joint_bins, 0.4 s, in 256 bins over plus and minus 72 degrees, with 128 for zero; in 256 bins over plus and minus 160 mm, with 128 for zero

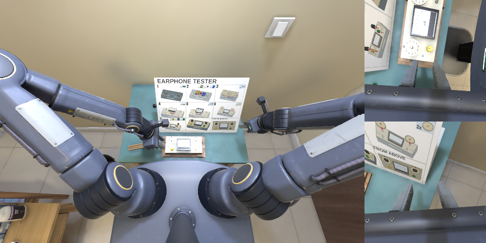R joints 38 20 6 134 57 4 62, 358 -304 903, 38 18 -91, 41 -91 0, 47. L joints 27 41 37 141 105 -23 -9, 268 92 889, -4 -35 -94, -100 -6 6, 28. Torso joints 569. Base. Head 0 63. Camera 35 -1 1563, 45 0 -89, 0 -100 0

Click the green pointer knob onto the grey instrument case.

128 128 128 128 128 128 128 108 128 117 120 131 125 130 152 79 128 128 128 128 128 128
